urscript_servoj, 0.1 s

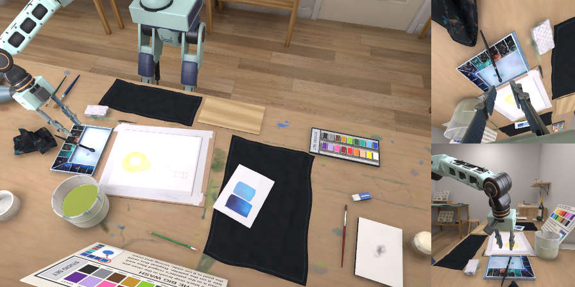R joints 10 65 -15 45 39 78 71, 703 -59 124, 6 42 -90, -99 15 1, 38. Torso joints 327. Base. Camera 1142 609 936, -52 -17 -84, -28 96 -2
servoj([0.1665, 1.1388, -0.2578, 0.7919, 0.6879, 1.3599, 1.2368])
rq_move(184)
set_torso([0.327])
set_base([0.000, 0.000, 0.0000])

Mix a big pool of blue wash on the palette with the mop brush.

servoj([0.1656, 1.1375, -0.2581, 0.7945, 0.6877, 1.3583, 1.2364])
set_base([0.000, -0.006, 0.0001])
